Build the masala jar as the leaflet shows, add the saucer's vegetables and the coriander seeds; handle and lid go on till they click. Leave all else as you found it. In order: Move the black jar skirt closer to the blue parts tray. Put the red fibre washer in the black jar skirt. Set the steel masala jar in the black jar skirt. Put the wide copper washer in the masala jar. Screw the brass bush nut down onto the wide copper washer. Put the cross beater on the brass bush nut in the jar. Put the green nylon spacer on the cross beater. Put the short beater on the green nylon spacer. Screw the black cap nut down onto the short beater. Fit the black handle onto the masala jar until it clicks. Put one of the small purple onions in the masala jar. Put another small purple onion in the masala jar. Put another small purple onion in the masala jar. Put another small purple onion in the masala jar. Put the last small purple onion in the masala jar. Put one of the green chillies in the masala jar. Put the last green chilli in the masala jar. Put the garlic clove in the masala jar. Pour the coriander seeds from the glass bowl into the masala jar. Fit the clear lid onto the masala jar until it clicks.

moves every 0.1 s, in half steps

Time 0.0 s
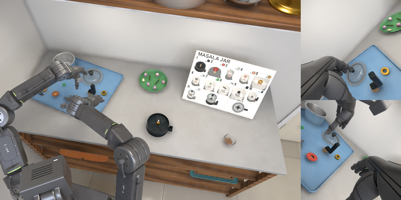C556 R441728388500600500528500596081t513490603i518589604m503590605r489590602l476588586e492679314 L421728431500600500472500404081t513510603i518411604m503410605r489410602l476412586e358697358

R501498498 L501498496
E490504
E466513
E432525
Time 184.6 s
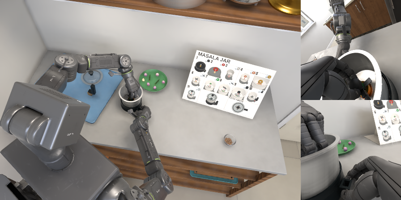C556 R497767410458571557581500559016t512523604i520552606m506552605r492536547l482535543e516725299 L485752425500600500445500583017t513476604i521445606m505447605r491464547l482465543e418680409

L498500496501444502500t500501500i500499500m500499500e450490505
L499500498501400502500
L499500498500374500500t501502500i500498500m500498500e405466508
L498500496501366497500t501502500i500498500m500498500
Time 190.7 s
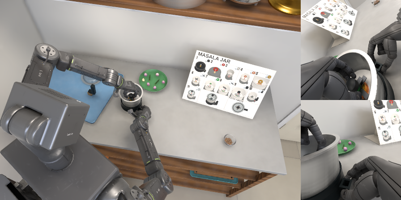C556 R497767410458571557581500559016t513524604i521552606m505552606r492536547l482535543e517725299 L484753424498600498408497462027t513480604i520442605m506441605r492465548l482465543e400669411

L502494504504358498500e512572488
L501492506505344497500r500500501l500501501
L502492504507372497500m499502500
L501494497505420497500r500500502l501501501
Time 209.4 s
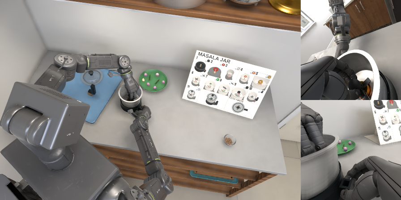C556 R497767410458571557581500559016t513523604i521551605m506552605r492536547l482535543e517725299 L484752424500600500445500584018t513476604i521446606m506446605r492464547l482465543e417680409

Lt501484495i498511497m499506498
Lt501490498i499506499m500504499
L498498496500496500500t500499500i500501500m500501500
L498498496500472500500t500501500i500499500m501499500
L499498498500426500500t500501500i500498500m500498500e434486506
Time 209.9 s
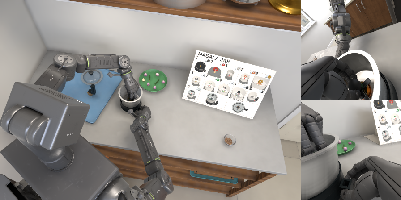C556 R497767410458571557581500559016t513523604i521551605m506552605r492536547l482535543e517725299 L485752424500600500442500582020t513478605i521445606m505445605r492464547l482465543e416680409

L499498498500388500500t500501500i500498500m500498500
L499498498500370500500t500502500i500498500m500498500
L498496496501370497500i500498499m500498499e435444508
L502494495500386496500
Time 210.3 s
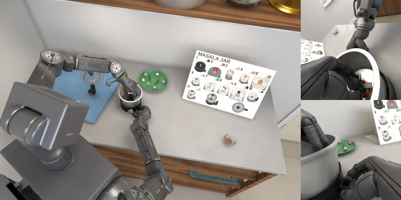C556 R497767410458571557581500559016t513523604i521551605m506552605r492536547l482535543e517725299 L484753425497600501405497532025t512480605i521442606m505442605r492464547l482465543e403674410

L501494493500404496500
L502494490497420495500m500501501e498456505
L502494490497428495500i499499500m500501501r500501501l500500501e484500499
L500496491498422496500i499500500r500502505l500502504
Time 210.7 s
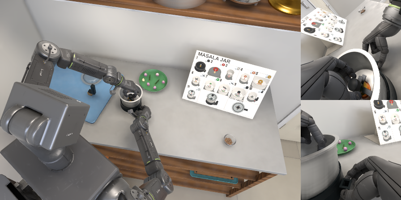C556 R497767410458571557581500559016t513523604i521551605m506552605r492536547l482535543e517725299 L484753424499600499401499484026t512480605i521441605m505442605r492464547l482465543e401666411

L501496497502396499500t500499500r500501504l500501503
L501496502504370498500r500501503
L503494505505348497500r500500502l501500501e533568489
L503492505507354497500
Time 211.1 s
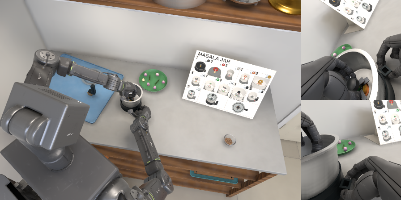C556 R497767410458571557581500559016t513523604i521551605m506552605r492536547l482535543e517725299 L484753424498600498429497430026t512479605i520441605m505441606r492465551l482466546e399676409

L503492501505396497500r500500502l500500501
L501496497504442498500r500501502l500500501
Lr500501502l500500501
Ll500500501
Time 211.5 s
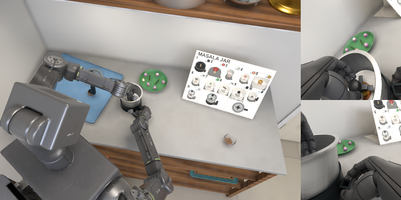C556 R497767410458571557581500559016t513523604i521551605m506552605r492536547l482535543e517725299 L485752424501600499467500406025t512479605i520441605m505442605r492466554l482466547e405681409

Lr500500501l500500501
Ll500501502
Lt500496500i500504500m500504500r500500501l501501503
Lt500494500i500505500m500505500
